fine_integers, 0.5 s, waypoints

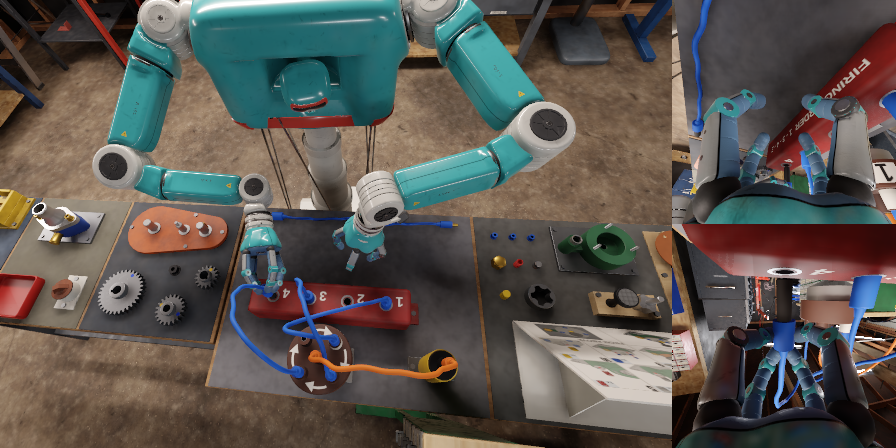R 531 -67 990, 96 16 -23, 3 73 68, 17, tips 0 -20 122, 20 0 122, 0 11 122, -11 0 122. L 431 119 953, 7 -21 -97, 32 93 -18, 55, tips 0 34 123, 35 0 123, 0 -34 123, -35 0 123. Base. Camera 708 143 1628, -45 -9 -89, -5 100 -8
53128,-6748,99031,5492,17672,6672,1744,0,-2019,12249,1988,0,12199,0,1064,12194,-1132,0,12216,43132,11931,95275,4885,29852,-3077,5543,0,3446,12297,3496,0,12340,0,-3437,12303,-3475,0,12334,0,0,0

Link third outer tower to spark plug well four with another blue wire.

52843,-6841,98490,5849,17461,6527,214,0,-976,11749,552,0,11530,0,-442,11329,383,0,11347,43173,11871,95310,4885,29852,-3077,5534,0,3454,12295,3504,0,12334,0,-3430,12336,-3485,0,12329,0,-1,2
